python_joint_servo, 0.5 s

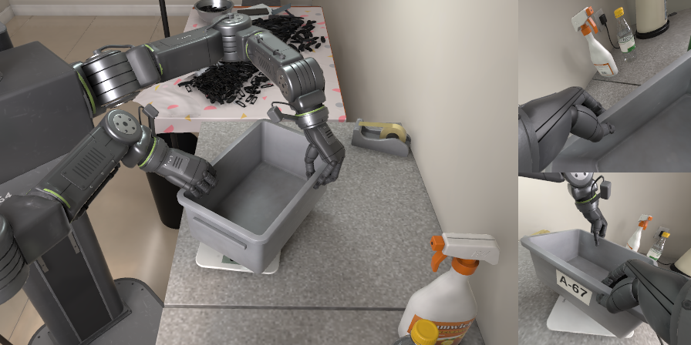R joints 94 -9 -93 115 -138 73 -59, 301 256 150, -11 47 -88, 93 36 8, 0, tips 13 35 103, 18 48 106, 4 46 105, -10 43 102, -24 43 92. L joints 123 93 -116 114 83 -64 36, 456 408 148, -6 -21 -98, -98 -15 9, 0, tips 13 -30 104, 17 -44 106, 3 -39 102, -10 -38 102, -24 -41 92. Torso joints 709. Camera 834 -103 737, -54 51 -67, 69 72 -1
right.servo_j([1.634, -0.161, -1.627, 1.999, -2.400, 1.279, -1.036])
right.gripper.move(0.000)
right.move_thumb(0.013, 0.035, 0.103)
right.move_index(0.018, 0.048, 0.106)
right.move_middle(0.004, 0.046, 0.105)
right.move_ring(-0.010, 0.043, 0.102)
right.move_little(-0.024, 0.043, 0.092)
left.servo_j([2.151, 1.621, -2.033, 1.985, 1.452, -1.119, 0.623])
left.gripper.move(0.000)
left.move_thumb(0.013, -0.030, 0.104)
left.move_index(0.017, -0.044, 0.106)
left.move_middle(0.003, -0.039, 0.102)
left.move_ring(-0.010, -0.038, 0.102)
left.move_little(-0.024, -0.041, 0.092)
torso.move(0.709)

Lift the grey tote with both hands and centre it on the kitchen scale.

right.servo_j([1.676, -0.230, -1.696, 2.133, -2.427, 1.416, -0.786])
right.move_thumb(0.017, 0.065, 0.085)
right.move_index(0.016, 0.025, 0.094)
right.move_middle(0.004, 0.036, 0.100)
right.move_ring(-0.009, 0.035, 0.098)
right.move_little(-0.023, 0.043, 0.092)
left.servo_j([2.134, 1.710, -2.045, 2.155, 1.411, -1.105, 0.644])
left.move_thumb(0.019, -0.068, 0.081)
left.move_index(0.016, -0.021, 0.094)
left.move_middle(0.004, -0.036, 0.100)
left.move_ring(-0.009, -0.034, 0.100)
left.move_little(-0.022, -0.038, 0.091)
torso.move(0.707)
